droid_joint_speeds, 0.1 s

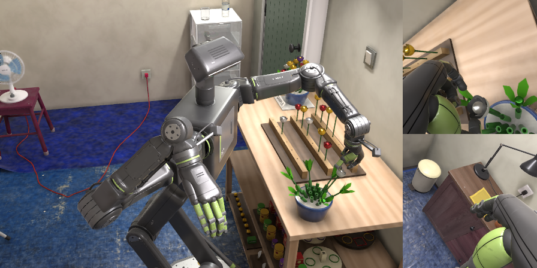R joints 91 113 -33 129 -82 112 -132, 201 -461 433, -1 0 -100, 82 -57 0, 96, tips 15 -12 123, 21 106 124, 4 106 125, -13 107 122, -28 104 102. L joints 104 27 -110 84 93 -96 102, 497 170 199, -42 -14 -90, -52 -77 37, 29, tips 16 -16 107, 16 -77 108, 6 -43 73, -9 -40 65, -22 -39 58. Torso joints 449. Base. Camera 472 -1177 1149, -31 79 -53, 93 36 -2

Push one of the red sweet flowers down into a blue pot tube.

[0.01, 0.01, -0.02, 0.01, 0.00, -0.01, 0.00, 0.00, 0.000, 0.000, 0.000, 0.000, 0.000, 0.000, 0.000, 0.000, 0.000, 0.000, 0.000, 0.000, 0.000, 0.000, 0.000, 0.27, 0.35, -0.21, 0.29, -0.12, -0.14, 0.34, 0.70, 0.000, 0.000, 0.000, 0.000, 0.000, 0.000, 0.000, 0.000, 0.000, 0.000, 0.000, 0.000, 0.000, 0.000, 0.000, 0.004, 0.000, 0.000, 0.00]
